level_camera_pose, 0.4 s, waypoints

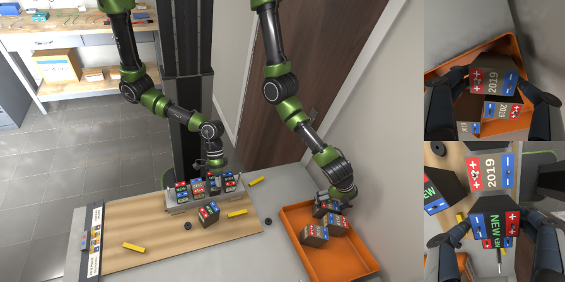R 41 769 497, -1 100 1, -28 -2 96, 63, tips 0 -39 145, 12 41 147, -12 41 147. L 513 811 414, -1 100 0, 97 1 -25, 63, tips 0 38 145, 12 -41 147, -12 -41 147. Base. Camera 901, 3 73 68, 100 -4 0
R510692374499600501472498596063t500500500i500500500m500500500 L628703353499600500597501475063t500500500i500500500m500500500 B500500500

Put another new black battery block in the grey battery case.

R510699374499600501472498596048t500545481i500461489m500461489 L628704354500600500597500475048t500456482i500539489m500540489
